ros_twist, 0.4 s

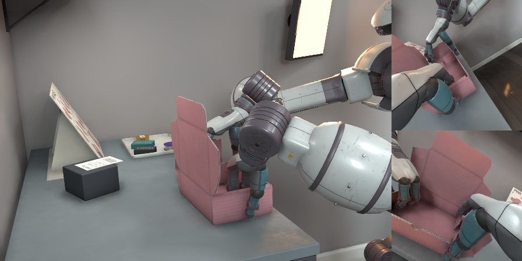R 773 56 926, 20 11 -97, 97 15 21, 110, tips 21 -6 154, 30 116 156, 6 132 153. L 754 264 885, 1 -6 -100, -15 99 -6, 3, tips 22 -49 151, 30 -73 154, 6 -73 153. Base. Camera 1026 1145 1283, -18 -96 -22, -98 19 -5

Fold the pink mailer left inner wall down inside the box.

right_twist: {linear: {x: 0.000, y: 0.000, z: 0.000}, angular: {x: 0.00, y: 0.00, z: 0.00}}
right_gripper: {position: 0.107}
right_thumb: {thumb_x: 0.000, thumb_y: 0.000, thumb_z: 0.000}
right_index: {index_x: 0.000, index_y: 0.000, index_z: 0.000}
right_middle: {middle_x: 0.000, middle_y: 0.000, middle_z: 0.000}
left_twist: {linear: {x: -0.002, y: 0.007, z: 0.002}, angular: {x: -0.05, y: -0.01, z: 0.01}}
left_gripper: {position: 0.001}
left_thumb: {thumb_x: 0.000, thumb_y: 0.000, thumb_z: 0.000}
left_index: {index_x: -0.001, index_y: 0.003, index_z: 0.000}
left_middle: {middle_x: 0.001, middle_y: 0.003, middle_z: -0.001}
cmd_vel: {linear: {x: 0.000, y: 0.000}, angular: {z: 0.000}}
